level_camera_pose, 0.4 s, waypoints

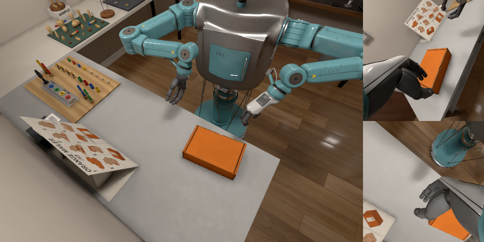R -83 661 553, -56 50 -66, 33 87 38, 30, tips 15 24 124, 21 69 126, 4 69 125. L 251 661 439, 0 100 0, 87 1 50, 34, tips 15 -22 124, 21 -71 125, 4 -72 125. Base. Camera 853, -4 83 55, 100 5 0
R479665388444550434533587538030t500500500i500500500m500500500 L563665360500600500587501550034t500500500i500500500m500500500 B500500500

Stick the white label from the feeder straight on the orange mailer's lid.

L563665360500600500587500550035 B502384515
